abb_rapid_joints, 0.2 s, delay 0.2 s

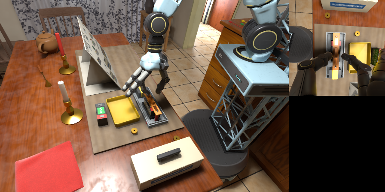R joints 15 28 29 124 8 29 -12, 568 170 145, -2 29 -96, 96 28 6, 28, tips 0 -27 175, 30 125 157, 0 24 178, -30 125 157. Torso joints 470. Camera 681 741 648, -10 -72 -68, -100 7 7
MoveAbsJ [15.1,28.0,29.4,124.3,7.6,29.1,-12.2], vmax, fine, tool0;
g_MoveTo 27.7;
Set_thumb [0.0,-26.6,175.5];
Set_index [30.3,124.6,157.0];
Set_middle [0.0,24.3,177.8];
Set_ring [-30.3,124.9,156.8];
Set_torso [470.3];

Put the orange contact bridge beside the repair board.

MoveAbsJ [13.4,32.0,28.0,124.9,6.4,24.7,-12.2], vmax, fine, tool0;
g_MoveTo 23.3;
Set_thumb [0.0,-24.2,176.1];
Set_index [30.3,124.5,157.1];
Set_middle [0.0,20.8,178.3];
Set_ring [-30.3,124.5,157.0];
